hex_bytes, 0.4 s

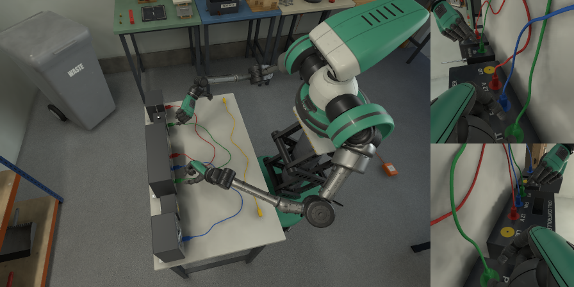R -192 914 762, -77 62 -14, 19 1 -98, 12, tips 18 28 124, 16 68 125, 6 44 65, -10 42 58, -22 40 52. L -124 915 440, -77 61 -19, 23 -1 -97, 13, tips 17 -29 124, 17 -69 126, 6 -44 65, -10 -42 58, -22 -40 53. Base. Camera 1801, 0 83 56, 100 0 0

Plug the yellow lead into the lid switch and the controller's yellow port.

8FB7325CFA87961A46C848008008007FE7EF8008007FE83F8027F48377F97FC82C8FE9305CF56E9625CAC937F48098017FD82080980080784A80281682B80180C82C7FB800800
